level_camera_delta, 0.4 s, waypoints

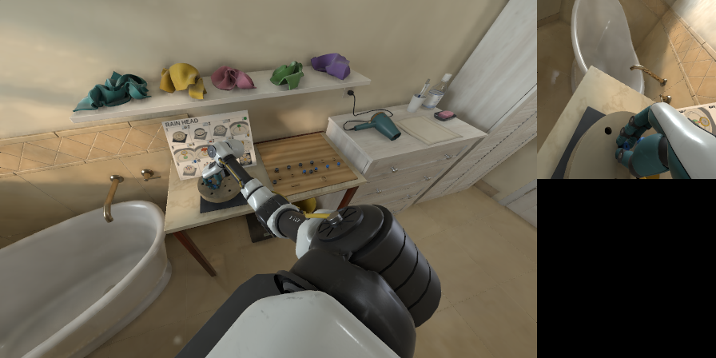R -243 624 521, 0 100 0, -100 0 -5, 4, tips 16 38 124, 23 55 125, 5 60 125, -10 43 56, -22 42 51. Base. Head -47 48. Camera 1559, 0 74 67, 100 0 0

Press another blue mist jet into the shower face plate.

R501503500499500499503t500497500i500502500m500502500r500500500l500500500 B500500500
